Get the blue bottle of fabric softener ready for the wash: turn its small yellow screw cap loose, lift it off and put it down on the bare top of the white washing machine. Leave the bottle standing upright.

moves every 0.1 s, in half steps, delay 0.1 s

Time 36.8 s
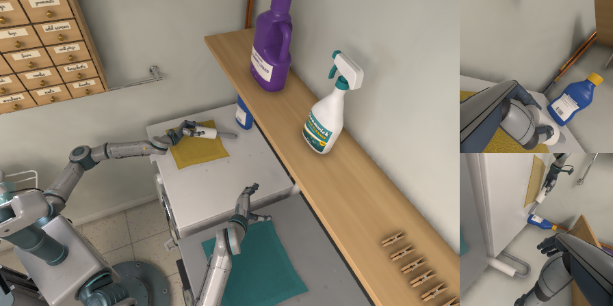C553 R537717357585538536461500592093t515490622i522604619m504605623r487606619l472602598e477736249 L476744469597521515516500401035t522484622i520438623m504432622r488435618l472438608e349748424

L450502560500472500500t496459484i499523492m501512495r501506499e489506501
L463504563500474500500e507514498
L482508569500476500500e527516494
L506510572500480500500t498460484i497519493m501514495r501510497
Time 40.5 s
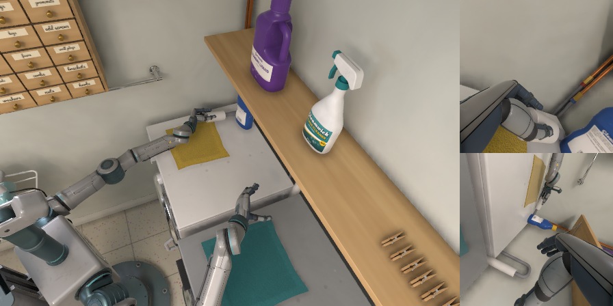C553 R537717357585538536461500592093t515490622i522604619m504605623r487606619l472602598e477736249 L488748497589521540541500409034t519483627i523437623m504431625r485433623l471450606e385745406

Re498500499 L517498478500506500500e492494506
L513498482500506500500
L509498487498506499500
L505498491
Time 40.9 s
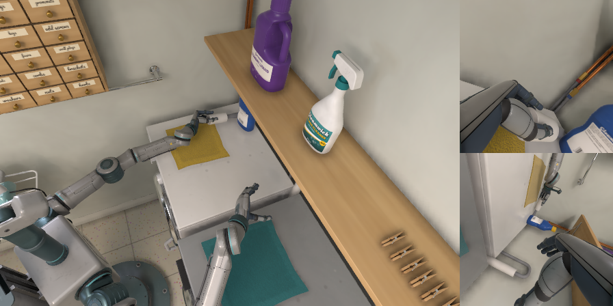C553 R537717357585538536461500592093t515490622i522604619m504605623r487606619l472602598e477736248 L491748494590521539539500408034t520483627i523437623m504431625r485433623l471450606e385744407

hold
hold
L499500502
hold
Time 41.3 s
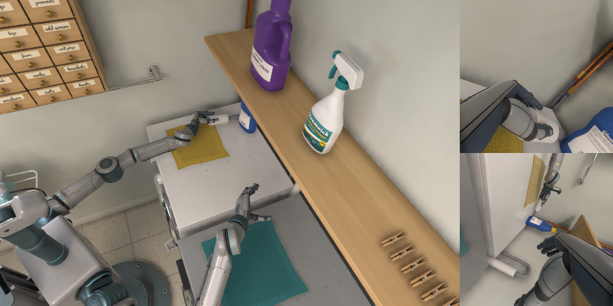C553 R537717357585538536461500592093t515490622i522604619m504605623r487606619l472602598e477736248 L491748493590521537538500408034t519483627i523437623m504431625r485433623l471450606e384744407

hold
L507500495501506498500
L515498489501512498500
L521498482500518500500
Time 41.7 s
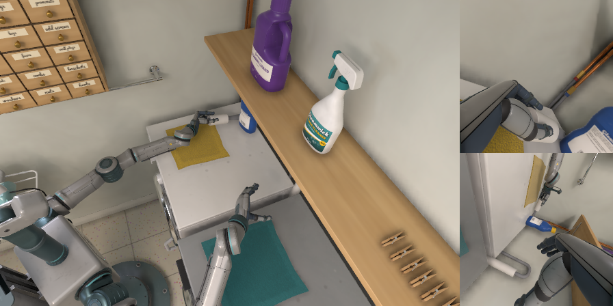C553 R537717357585538536461500592093t515490622i522604619m504605623r487606619l472602598e477736249 L492748493591521536537500407034t519483627i523437623m504431625r485433623l471450606e384744407

L527498476500522500500
L529496473500522497500
L528498474498520499500
L525500474500516500500
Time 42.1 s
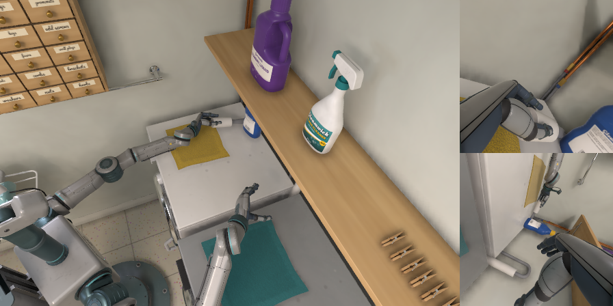C553 R537717357585538536461500592093t515490622i522604619m504605623r487606619l472602598e477736248 L497748488595521524524500403034t520482627i523437623m504430625r485433623l471450606e384744407

L527498473500512500500
L526498470498510499500
L525498471498510499500
L521500476498508499500
